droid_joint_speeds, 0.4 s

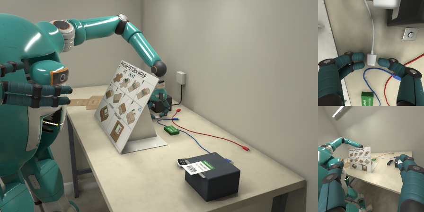R joints 22 42 40 109 -57 94 -112, 364 -309 361, 26 96 -9, 92 -28 -27, 126, tips 0 -75 146, 12 74 147, -12 74 147. L joints 75 90 -100 102 96 -52 -114, 372 447 4, -2 -4 -100, 75 66 -4, 26, tips 0 23 129, 12 -21 131, -12 -21 131. Torso joints 481. Base. Camera 753 -762 497, -28 90 -32, 95 30 1

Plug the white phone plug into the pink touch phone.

[0.00, 0.00, 0.00, 0.00, 0.00, 0.00, 0.00, 0.00, 0.000, 0.000, 0.000, 0.000, 0.000, 0.000, 0.000, 0.000, 0.000, -0.14, 0.19, 0.02, 0.15, -0.04, 0.40, -0.06, 0.79, 0.000, 0.000, 0.000, 0.000, 0.000, 0.000, 0.000, 0.000, 0.000, 0.000, 0.000, 0.000, 0.000]
